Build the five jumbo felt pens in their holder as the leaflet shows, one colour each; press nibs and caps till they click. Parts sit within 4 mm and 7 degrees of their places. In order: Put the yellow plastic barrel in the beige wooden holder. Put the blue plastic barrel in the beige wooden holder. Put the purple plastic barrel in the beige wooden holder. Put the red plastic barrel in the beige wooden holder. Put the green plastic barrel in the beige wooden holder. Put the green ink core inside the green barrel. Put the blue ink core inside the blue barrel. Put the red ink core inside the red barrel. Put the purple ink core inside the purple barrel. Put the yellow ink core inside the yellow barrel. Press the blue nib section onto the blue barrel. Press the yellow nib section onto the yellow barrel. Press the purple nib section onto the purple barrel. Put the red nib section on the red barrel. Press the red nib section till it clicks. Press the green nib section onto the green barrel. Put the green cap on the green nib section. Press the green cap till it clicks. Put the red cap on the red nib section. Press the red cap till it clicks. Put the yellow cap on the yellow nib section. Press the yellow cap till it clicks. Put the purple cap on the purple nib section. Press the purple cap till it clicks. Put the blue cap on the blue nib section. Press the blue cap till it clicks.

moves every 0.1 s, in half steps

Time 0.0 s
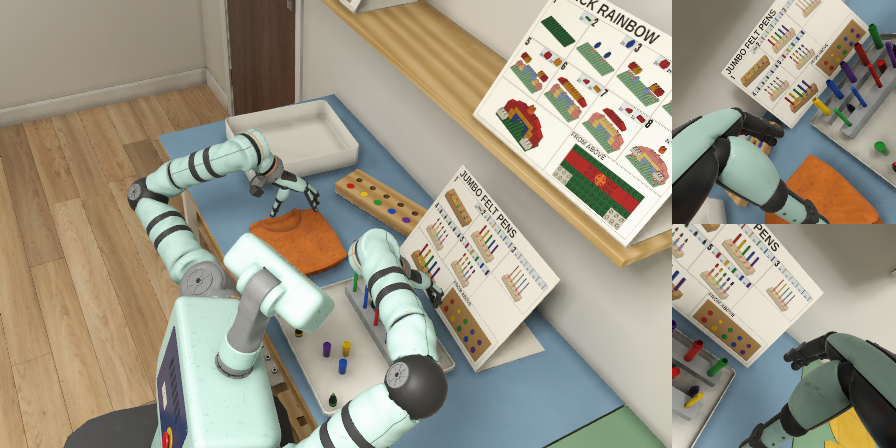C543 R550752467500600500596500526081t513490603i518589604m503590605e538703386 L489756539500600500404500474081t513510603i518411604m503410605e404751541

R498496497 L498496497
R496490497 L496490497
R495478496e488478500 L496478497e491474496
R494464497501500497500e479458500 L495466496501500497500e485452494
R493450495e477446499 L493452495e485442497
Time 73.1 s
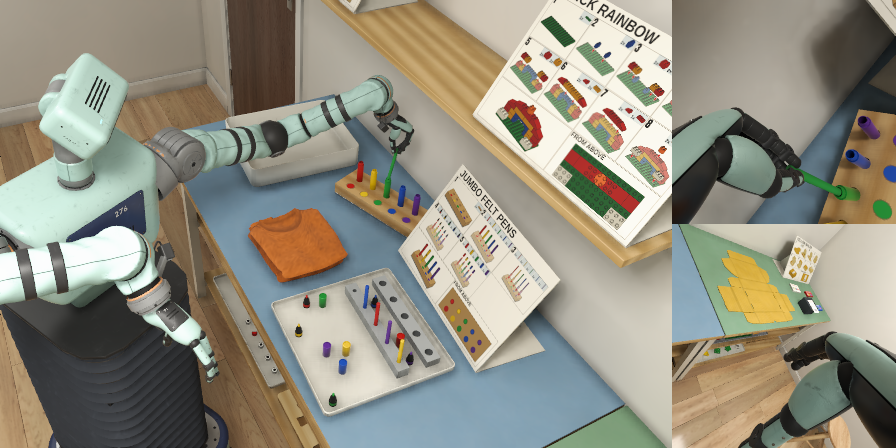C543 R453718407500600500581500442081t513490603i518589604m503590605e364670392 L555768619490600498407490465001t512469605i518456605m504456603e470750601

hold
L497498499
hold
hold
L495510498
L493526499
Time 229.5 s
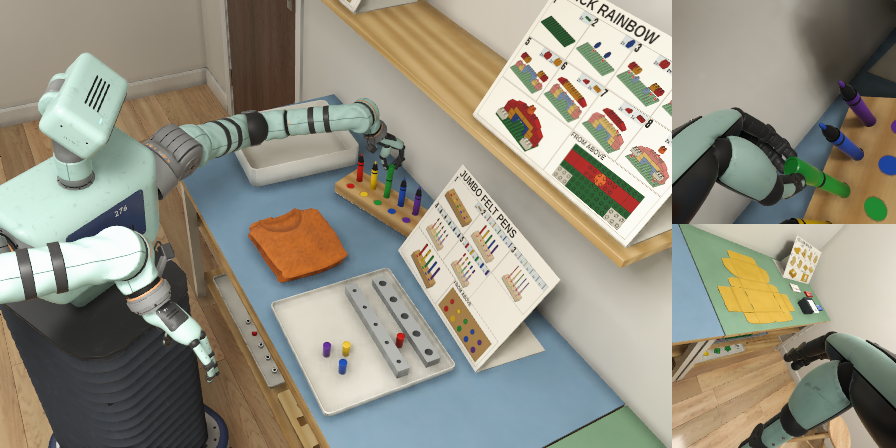C543 R453718407500600500581500442081t513490603i518589604m503590605e365670392 L552782620500600500406500465012t512473604i518447605m503451604e457749611

hold
hold
hold
L497500499t501495499i500504499m500501500
L497506499t500501500i500501500m500501500
L496504500i500499500m500499500
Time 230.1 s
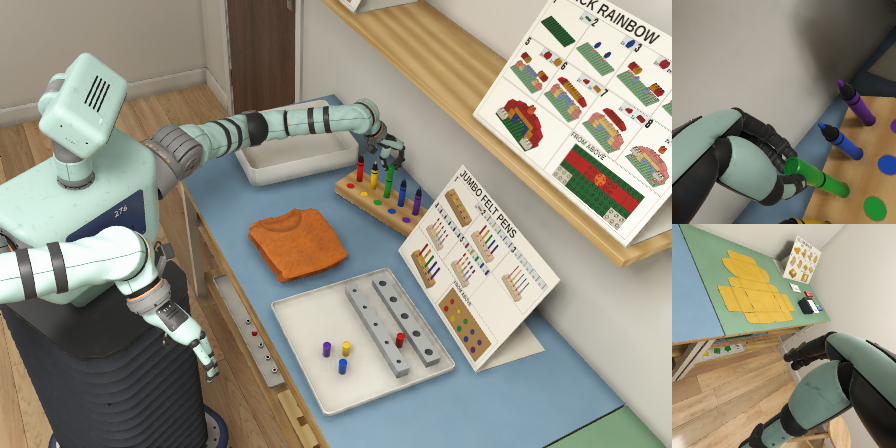C543 R453718407500600500581500442081t513490603i518589604m503590605e365670392 L552783620500600500406500465013t512474604i518446605m503451605e457749611

L496500500t500501500i500498500m500498500
L497496499t500501500i500497500m500497500
L497492499t500503500i500497500m500496500e504506495
L497478499t500508500i500493500m500490500
L497464495t500507500i500495500
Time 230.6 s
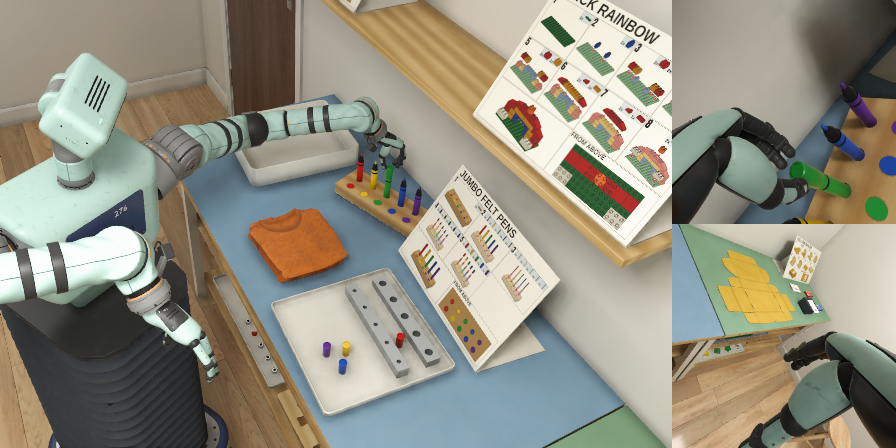C543 R453718407500600500581500442081t513490603i518589604m503590605e365670392 L552781620500600500406500465021t512478604i518442605m503445605e457749610

L496456477500502500500
L497458458500506500500
L497480437500518500500
L498504421500526500500
L500516409500530500500
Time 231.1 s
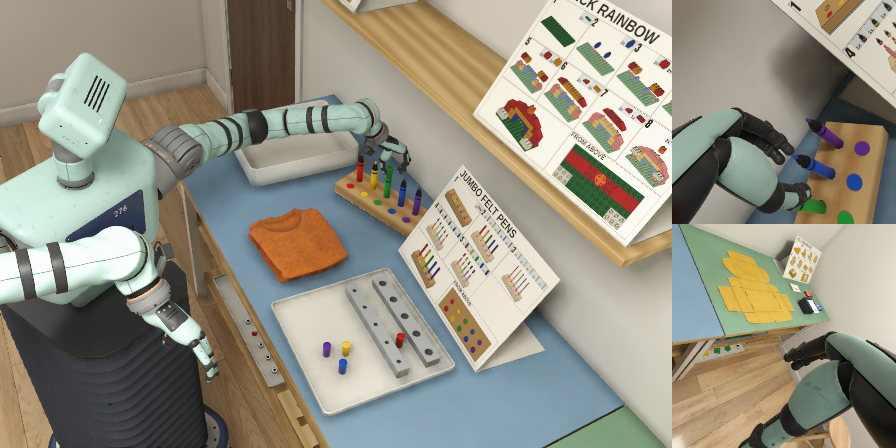C543 R453718407500600500581500442081t513490603i518589604m503590605e365670392 L552776603500600501402500479031t512482604i518439605m503439605e458748611

L499520400498530501500
L499520395498530501500
L499520395497530499500
L498520394497530499500
L498520394500530500500
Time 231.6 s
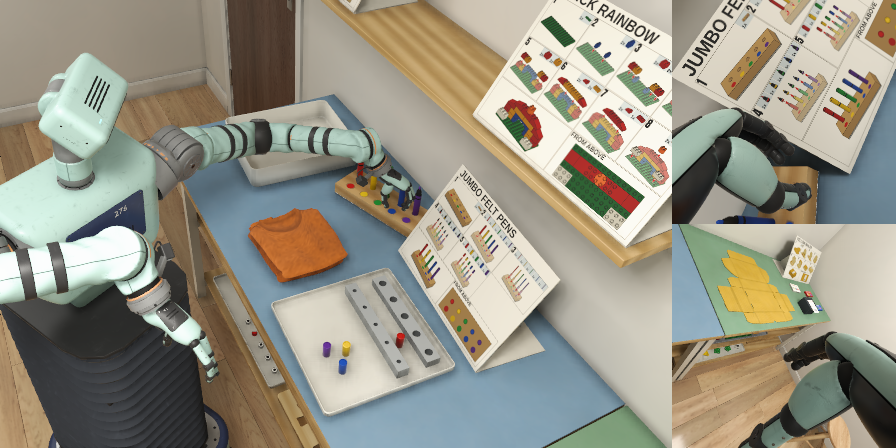C543 R453718407500600500581500442081t513490603i518589604m503590605e365670392 L553782577500600500400500505031t512482604i518439605m503439605e462752606

L499520395500530500500
L499520395497530499500e530526463
L496518395497530499500e530530458
L498518394497530499500
L499518395497530499500
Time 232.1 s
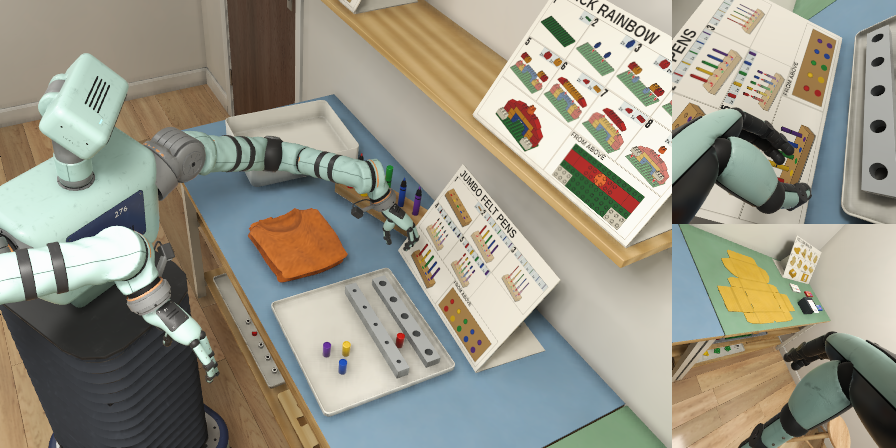C543 R453718407500600500581500442081t513490603i518589604m503590605e365670392 L553788549500600500405500532031t512482604i518439605m503439605e470758596

L499520395500530500500
L498520394500530500500
L498520394497532499500
L498518394497532499500
L499518395497530499500
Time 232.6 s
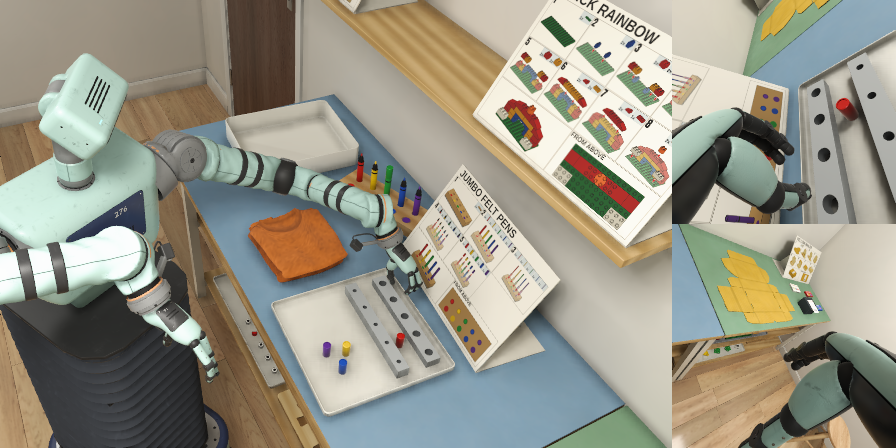C543 R453718407500600500581500442081t513490603i518589604m503590605e365670392 L553796517500600500420499560031t512482604i518439605m503439605e479763580

L499516407499530498500
L498514421499530498500
L497514433500524500500
L498516442500514500500
L497520458499506498500
